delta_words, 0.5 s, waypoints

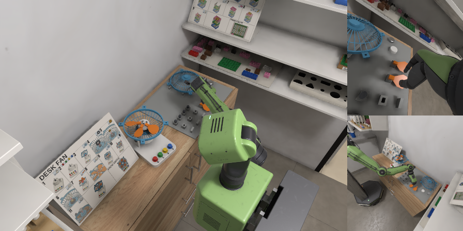R 196 1158 1162, 0 100 0, 71 0 71, 15, tips 15 26 124, 15 68 125, 6 44 74, -10 40 66. Base. Camera 2041, 1 74 67, 100 -1 0

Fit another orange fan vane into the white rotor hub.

R left 12 down 10 away 8 ccw 6 close 11t500506499i501495498m500500499r500500499 B500500500
